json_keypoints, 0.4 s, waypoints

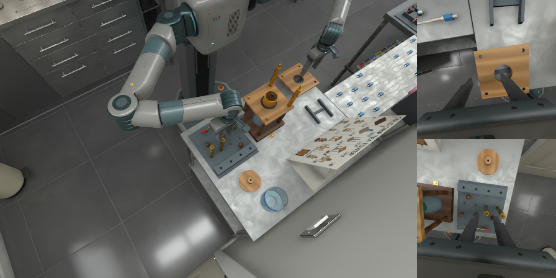R 517 -270 991, 0 0 -100, 0 -100 0, 44. L 417 396 872, 0 0 -100, 0 -100 0, 82. Base. Camera 805 -566 1901, -31 23 -92, 56 83 2
{"right": {"points": [517.2, -269.7, 1111.2, 516.8, -237.7, 991.2, 517.0, -301.7, 991.2]}, "left": {"points": [416.7, 396.1, 992.3, 416.6, 345.2, 872.3, 416.6, 447.2, 872.3]}, "base": [0.0, 0.0, 0.000]}

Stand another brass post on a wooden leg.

{"right": {"points": [517.7, -269.7, 1032.7, 518.2, -237.9, 912.6, 518.4, -301.8, 912.7]}, "left": {"points": [416.5, 396.0, 992.5, 416.4, 345.0, 872.5, 416.4, 447.0, 872.5]}}
